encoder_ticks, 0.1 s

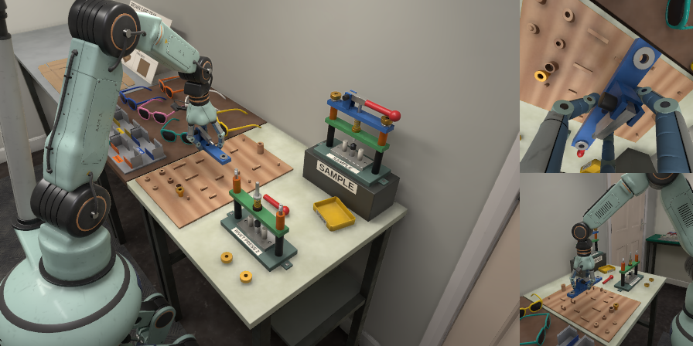R joints -23 13 108 -7 47 27, 404 173 110, 3 0 -100, 100 0 3, 55, tips 0 -19 149, 36 25 150, -35 25 150. Torso joints 192. Base. Camera -127 -754 813, 50 61 -61, 78 -63 0
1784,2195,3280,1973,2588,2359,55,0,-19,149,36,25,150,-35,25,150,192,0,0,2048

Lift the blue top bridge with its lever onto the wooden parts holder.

1772,2245,3280,1966,2534,2379,40,0,0,140,29,14,148,-28,14,148,192,0,0,2048
